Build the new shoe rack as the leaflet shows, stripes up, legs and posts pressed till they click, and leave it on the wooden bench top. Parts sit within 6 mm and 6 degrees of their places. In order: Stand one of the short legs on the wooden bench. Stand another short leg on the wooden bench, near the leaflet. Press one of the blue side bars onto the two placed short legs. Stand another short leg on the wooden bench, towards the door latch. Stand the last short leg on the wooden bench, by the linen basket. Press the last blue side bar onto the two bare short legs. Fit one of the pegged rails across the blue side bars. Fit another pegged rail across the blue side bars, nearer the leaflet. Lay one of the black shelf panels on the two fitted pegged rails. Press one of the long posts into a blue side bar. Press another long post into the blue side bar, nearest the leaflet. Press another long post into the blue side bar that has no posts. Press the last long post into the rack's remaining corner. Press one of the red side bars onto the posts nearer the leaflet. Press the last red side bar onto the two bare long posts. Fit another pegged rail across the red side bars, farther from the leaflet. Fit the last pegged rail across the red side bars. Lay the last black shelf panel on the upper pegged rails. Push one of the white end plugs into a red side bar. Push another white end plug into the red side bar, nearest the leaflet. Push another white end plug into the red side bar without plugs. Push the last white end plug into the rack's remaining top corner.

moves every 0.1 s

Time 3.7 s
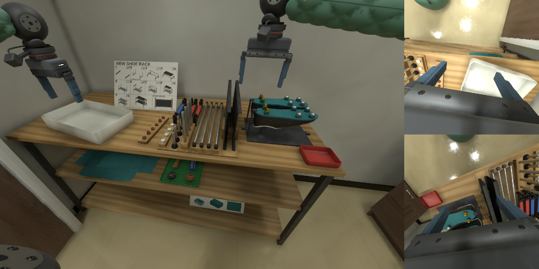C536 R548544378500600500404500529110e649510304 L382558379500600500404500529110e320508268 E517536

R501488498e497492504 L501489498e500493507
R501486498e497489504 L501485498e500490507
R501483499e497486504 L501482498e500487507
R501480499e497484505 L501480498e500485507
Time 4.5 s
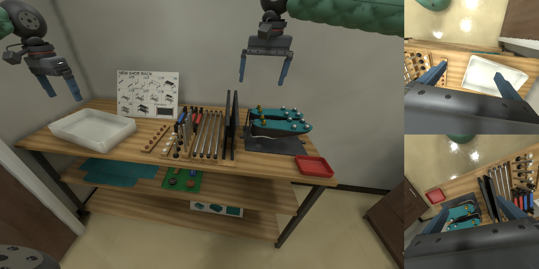C536 R548542378500600500404500529110e648510304 L382556379500600500404500529110e320509268 E517536

R501478499e496481504 L501477498e500482507
R501480498e497483504 L501480499e500484507
R501480498e497484505 L501480499e500485508
R501479499e497483505 L500479498e500484507
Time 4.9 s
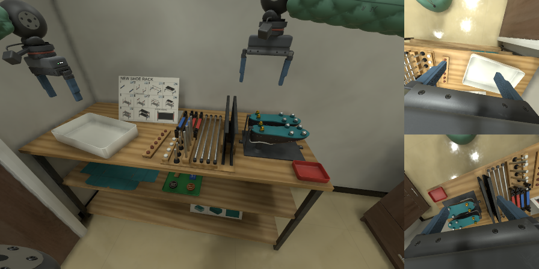C536 R548542378500600500404500529110e648510304 L382556379500600500404500529110e320509268 E517536

R500478499e496482505 L500477498e500483507
R500479498e496482505 L501478498e500483508
R501478498e497482504 L501478498e500483508
R501479498e497482504 L501479498e500483508
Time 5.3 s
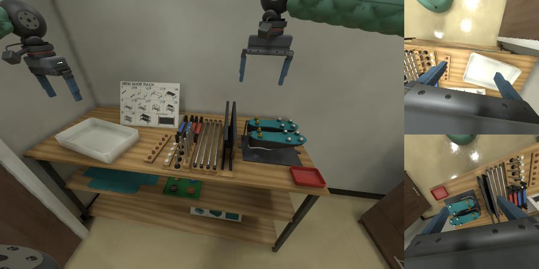C536 R548542378500600500404500529110e648510303 L382556379500600500404500529110e320509268 E517536

R501480498e497483505 L501480498e500483508
R501478499e497482505 L501478499e500482508
R501476499e496480504 L500475499e500482508
R501477498e496481504 L500476498e500483508
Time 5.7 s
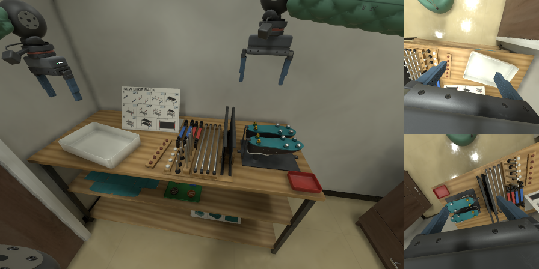C536 R548542378500600500404500529110e648510303 L382556379500600500404500529110e320509268 E517536

R501480498e496483505 L501479497e500484508
R501479498e496482505 L501479498e500483508
R501479498e496482505 L501478499e500482508
R501480498e496483505 L501479498e500483508
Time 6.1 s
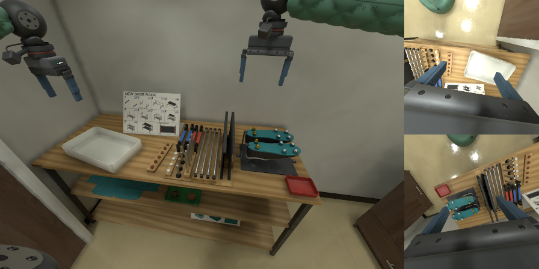C536 R548542377500600500404500529110e649510303 L382556379500600500404500529110e320509268 E517536

R501479499e496483505 L501479498e500484508
R500479498e496483505 L500479498e500484508
R500479498e496483505 L500479498e500484508
R501480498e496483505 L501479498e500484509
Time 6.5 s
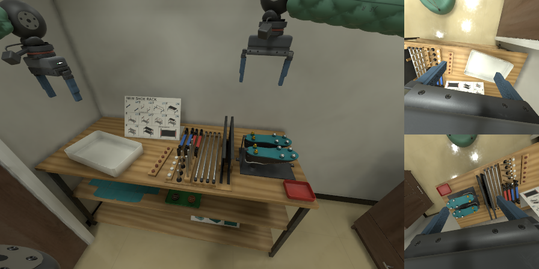C536 R548542377500600500404500529110e649510303 L382556379500600500404500529110e320508267 E517536

R501478498e496482505 L501478498e500484509
R501478498e496482505 L501478498e500483509
R501479498e496482505 L501478498e500483509
R501478499e496481505 L501477498e500482509
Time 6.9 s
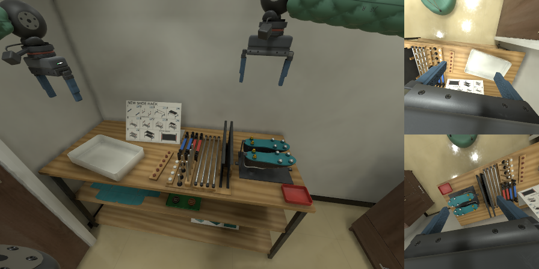C536 R548542377500600500404500529110e649510303 L382556379500600500404500529110e320509267 E517536

R501478498e496481505 L501477498e500482509
R501477498e496481505 L501476498e500482509
R501478498e496482505 L500477498e500483509
R501477498e496481505 L500477498e500483509
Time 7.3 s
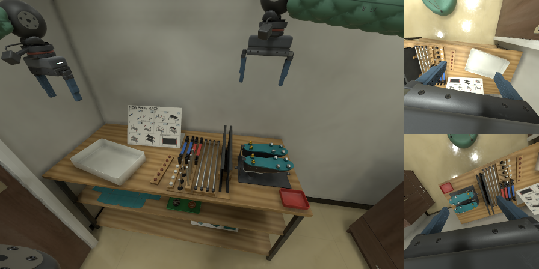C536 R548542377500600500404500529110e649510303 L382556379500600500404500529110e320509267 E517536

R501478498e496482505 L501478498e500483509
R501477498e496481505 L501477498e500482509
R501478498e496481505 L501478498e500482509
R501477498e495481505 L501477498e500482509
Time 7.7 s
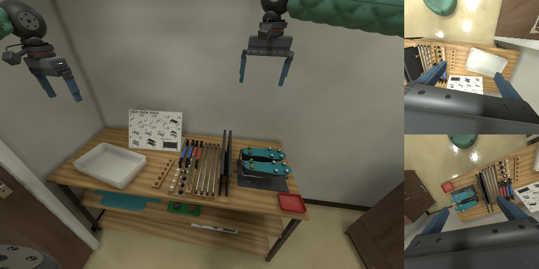C536 R548542377500600500404500529110e649510303 L382556378500600500404500529110e320509267 E517536

R501478498e495482506 L501478498e500483509
R501481498e496483506 L501480498e500484509
R501483498e496483506 L501482498e500484509
R501485498e496486506 L501485497e500487509
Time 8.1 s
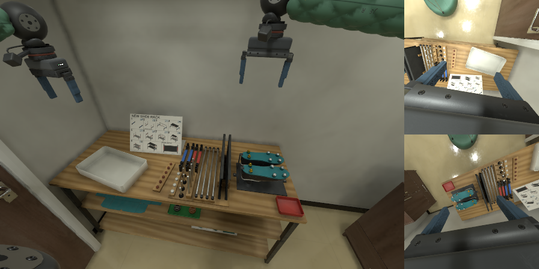C536 R548544377500600500404500529110e649510303 L382558378500600500404500529110e320508267 E517536

R501489498e496491506 L500488497e500492509
R501492498e496496506 L500492498e500497509
Re496499505 L501495498
hold
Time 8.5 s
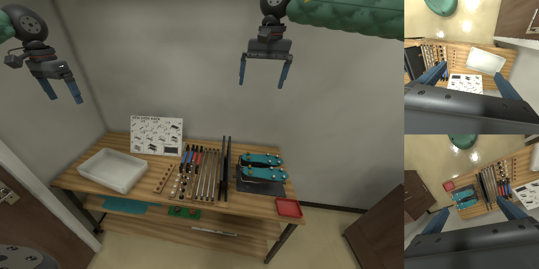C536 R548544377500600500404500529110e649510303 L382558378500600500404500529110e320508267 E517536

hold
L504507501501501501500
R501497498 L508518505502503502500
L512531510502505503500
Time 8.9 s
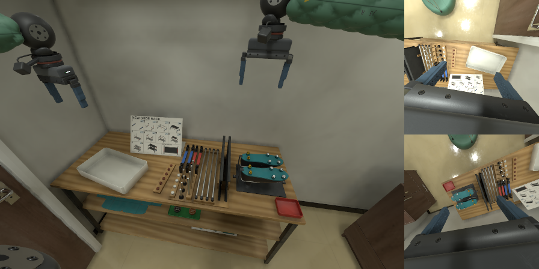C536 R548544377500600500404500529110e649509303 L384564381498600501405498532110e320509270 E517536

L515540514503506503500
L517546515503506503500
L516547514503506502500
L516548512503505501500
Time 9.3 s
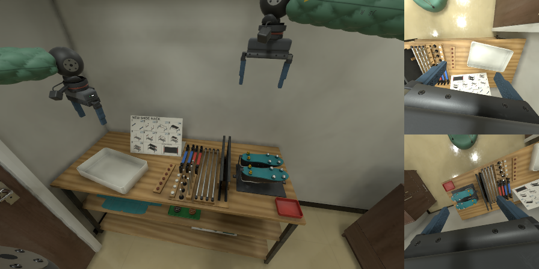C536 R548544377500600500404500529110e649509303 L391586388495600505409493540110e319520281 E517536

L517548509504505501500
L518548507505505500500
R501498497 L518550505505506500500e498552524
L518548503504505499500e498556520
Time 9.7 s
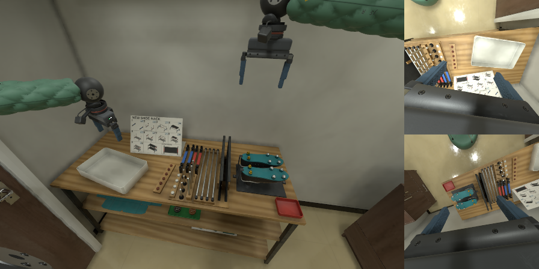C536 R548544377500600500404500529110e649509302 L399608392495599512412490547110e318534290 E517536

L518550501504505499500e499568518
L519551499505505498500e498573512
L518549496505504497500
L520549492505504497500
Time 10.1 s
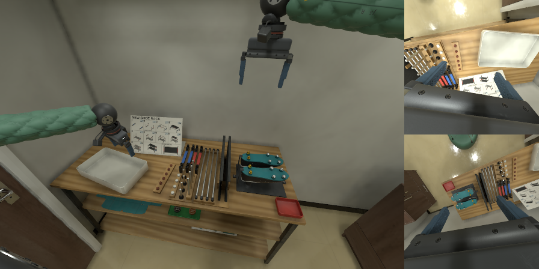C536 R548544377500600500404500529110e649509302 L407631392499598518415490552110e318555294 E517536

L520548490505504497500
L521547489505504496500
L522548487505505495500
L523547484505504495500
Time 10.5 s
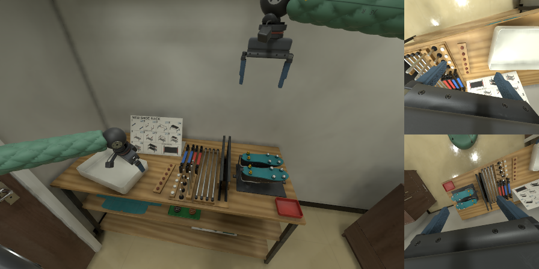C536 R548544377500600500404500529110e649509302 L417653388507597525418491557110e318573294 E517536

L523546482505504495500
L523545480505504494500
L522544477505503494500e506544487
L522544473505503494500
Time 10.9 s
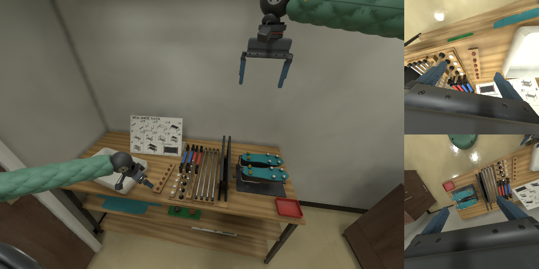C536 R548544377500600500404500529110e649509302 L427674379517594531421494560110e319588289 E517536

L522542472505503493500
L521538471504502494500
L522539467504502494500
L520537467504502494500
